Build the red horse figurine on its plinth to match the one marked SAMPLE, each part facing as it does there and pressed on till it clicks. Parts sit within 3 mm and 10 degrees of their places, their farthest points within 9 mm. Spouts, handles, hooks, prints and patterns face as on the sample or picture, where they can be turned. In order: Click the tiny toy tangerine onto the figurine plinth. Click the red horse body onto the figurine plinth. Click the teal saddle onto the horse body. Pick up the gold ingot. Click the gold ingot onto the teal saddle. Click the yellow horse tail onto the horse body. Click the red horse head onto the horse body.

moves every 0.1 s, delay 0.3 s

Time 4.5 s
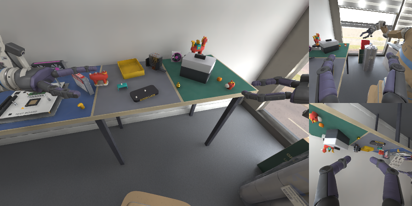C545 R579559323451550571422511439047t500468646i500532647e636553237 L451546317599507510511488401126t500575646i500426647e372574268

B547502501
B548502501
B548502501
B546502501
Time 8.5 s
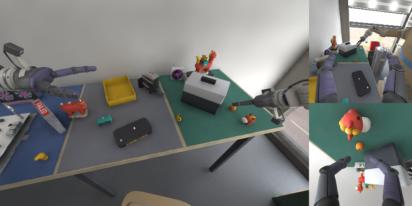C545 R597595341487576563402500481047t500468646i500532647e629551250 L451546316599507510511488401126t500575646i500426647e371574265

R499518507
R499516506
R499512504
R499508502
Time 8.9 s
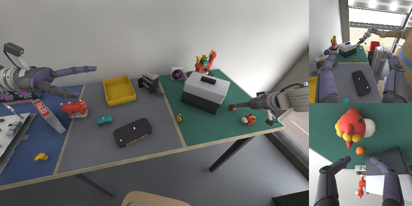C545 R597603344487577563402500481047t500468646i500532647e627555251 L451546316599507510511488401126t500575646i500426647e371574265

R499505501
R500502500
hold
hold
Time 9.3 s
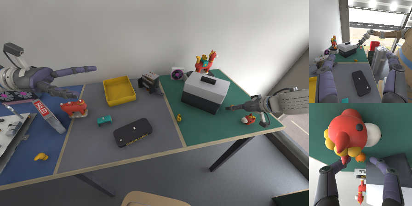C545 R597607346487577563402500481047t500468646i500532647e626557252 L451546316599507510511488401126t500575646i500426647e371574265

R500499499t500505500i500495500
hold
Rt500505500i500495500
Rt500505500i500495500
Rt500505500i500495500
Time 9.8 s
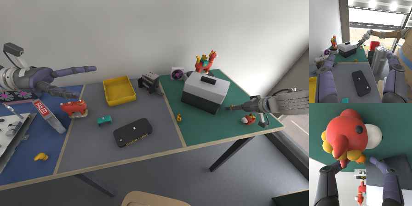C545 R597607346487577563402500481041t500471646i500529647e626557252 L451546316599507510511488401126t500575646i500426647e371574265

Rt500505500i500495500
Rt500505500i500495500
Rt500505500i500495500
Rt500505500i500495500
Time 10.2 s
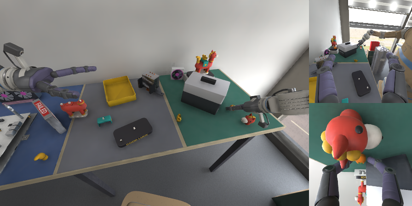C545 R597607346487577563402500481029t500477646i500523647e626557252 L451546316599507510511488401126t500575646i500426647e371574265

Rt500504499i500493498
Rt500513495i500479492
Rt500521490i500467483
R500497499t500524488i500465481
R500487499t500525488i500464481
R500476499500499500500t500524489
